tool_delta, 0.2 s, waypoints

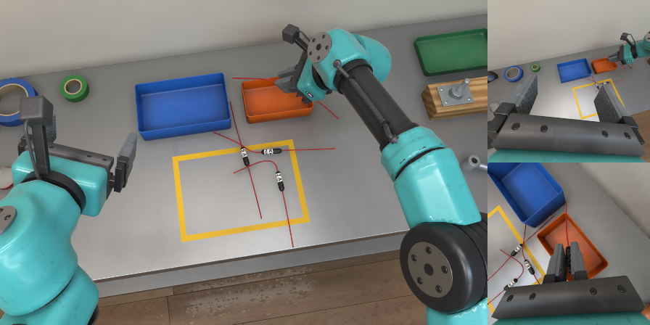R 86 810 478, -63 74 24, 36 0 93, 11. L -199 520 222, 9 53 84, 97 14 -19, 94. Camera 910, 0 94 35, 100 0 0

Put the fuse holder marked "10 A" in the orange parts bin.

R494498516500497500489
